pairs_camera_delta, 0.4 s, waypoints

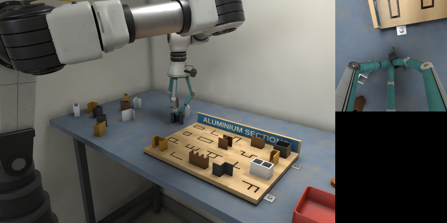R 43 3 1059, 2 94 35, -99 7 -13, 0, tips 0 -6 199, 8 4 199, -4 2 199. Base. Camera 1217, -2 -94 -35

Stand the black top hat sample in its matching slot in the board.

position x=+0 y=-16 z=-7 rotation rx=+0.0 ry=-0.5 rz=-0.1 grip=-1 thumb thumb_x=+0 thumb_y=+7 thumb_z=-3 index index_x=-10 index_y=-6 index_z=-4 middle middle_x=+10 middle_y=-5 middle_z=-5
